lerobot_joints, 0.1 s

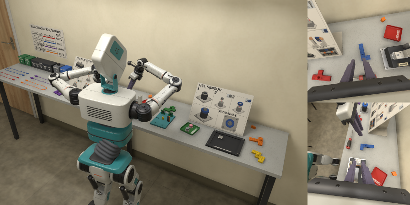R joints 104 22 -81 94 -72 77 -8, 443 49 225, 6 44 -90, 99 -12 0, 21. L joints 90 67 -75 127 -101 86 52, 460 259 148, 43 -6 -90, -12 -99 1, 30. Torso joints 345. Base. Camera -1180 -765 1178, 80 30 -51, 36 -93 2
{"right_j1.pos": 104.4, "right_j2.pos": 22.2, "right_j3.pos": -81.2, "right_j4.pos": 94.5, "right_j5.pos": -71.8, "right_j6.pos": 77.0, "right_j7.pos": -8.1, "right_grip.pos": 16, "left_j1.pos": 90.4, "left_j2.pos": 67.4, "left_j3.pos": -75.2, "left_j4.pos": 127.0, "left_j5.pos": -101.1, "left_j6.pos": 85.8, "left_j7.pos": 52.1, "left_grip.pos": 24, "t1.pos": 344.7, "forward.pos": 0.0, "left.pos": 0.0, "turn_left.pos": 0.0}

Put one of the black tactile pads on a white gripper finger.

{"right_j1.pos": 102.8, "right_j2.pos": 22.8, "right_j3.pos": -82.4, "right_j4.pos": 96.3, "right_j5.pos": -73.7, "right_j6.pos": 75.0, "right_j7.pos": -7.1, "right_grip.pos": 0, "left_j1.pos": 90.4, "left_j2.pos": 67.5, "left_j3.pos": -75.2, "left_j4.pos": 127.1, "left_j5.pos": -101.1, "left_j6.pos": 85.8, "left_j7.pos": 52.1, "left_grip.pos": 24, "t1.pos": 344.7, "forward.pos": 0.0, "left.pos": 0.0, "turn_left.pos": 0.0}
